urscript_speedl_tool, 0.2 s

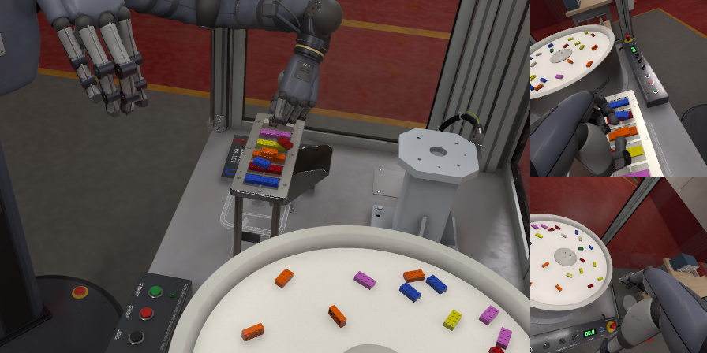R -153 339 588, 0 100 0, 68 0 -73, 96, tips 15 -12 123, 21 106 124, 4 106 125, -13 107 122, -28 104 102. L 50 672 1026, -37 93 6, 4 -5 100, 10, tips 17 -29 107, 18 -65 108, 7 -44 74, -10 -40 66, -22 -39 59. Base. Camera 1721, 4 62 78, 100 -6 0

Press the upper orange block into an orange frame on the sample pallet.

speedl(in_tool([0.000, 0.000, 0.000, 0.00, 0.00, 0.00]), a=5) # right
rq_move(0) # right
set_thumb([0.000, 0.000, 0.000]) # right
set_index([0.000, 0.000, 0.000]) # right
set_middle([0.000, 0.000, 0.000]) # right
set_ring([0.000, 0.000, 0.000]) # right
set_little([0.000, 0.000, 0.000]) # right
speedl(in_tool([-0.007, -0.074, 0.042, -0.02, 0.11, 0.46]), a=5) # left
rq_move(228) # left
set_thumb([0.000, 0.000, 0.000]) # left
set_index([0.000, 0.000, 0.000]) # left
set_middle([0.000, 0.000, 0.000]) # left
set_ring([0.000, 0.000, 0.000]) # left
set_little([0.000, 0.000, 0.000]) # left
set_base([0.001, 0.000, 0.00])
